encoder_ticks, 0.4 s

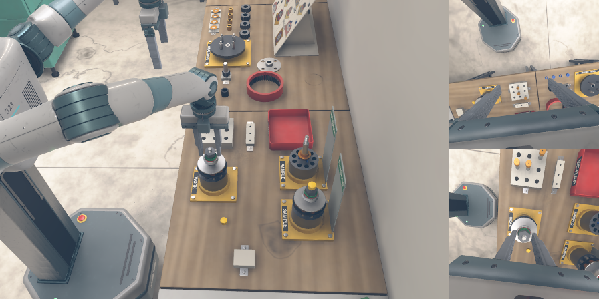R joints 119 7 -129 86 -55 61 152, 637 -14 176, 0 0 -100, 100 -3 0, 42. L joints 111 52 -81 119 -66 105 -109, 475 264 338, 0 0 -100, 0 100 0, 128. Torso joints 729. Base. Camera 783 -798 1094, -8 65 -76, 100 5 -6
3398,2126,577,3028,1426,2745,3775,42,3305,2640,1123,3406,1294,3241,813,128,729,0,0,2048

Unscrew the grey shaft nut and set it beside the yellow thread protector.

3402,2123,570,3028,1434,2740,3821,42,3305,2640,1123,3406,1294,3241,813,128,729,0,0,2048
